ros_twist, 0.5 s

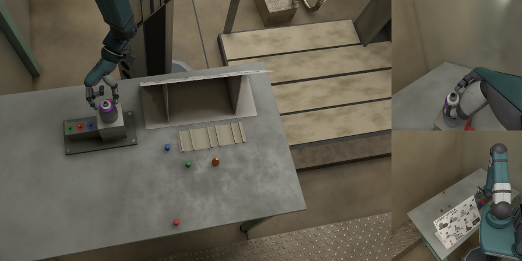R 173 -431 221, 54 -30 -79, -49 -87 0, 27, tips 15 17 124, 15 76 125, 7 43 70. Base. Camera 647 -678 1296, -18 32 -93, 75 65 8

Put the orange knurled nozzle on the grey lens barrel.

twist: {linear: {x: 0.019, y: -0.013, z: 0.035}, angular: {x: 0.01, y: 0.03, z: 0.05}}
gripper: {position: 0.028}
thumb: {thumb_x: 0.000, thumb_y: 0.000, thumb_z: 0.000}
index: {index_x: 0.000, index_y: 0.000, index_z: 0.000}
middle: {middle_x: -0.002, middle_y: 0.000, middle_z: 0.004}
cmd_vel: {linear: {x: 0.000, y: 0.000}, angular: {z: 0.000}}
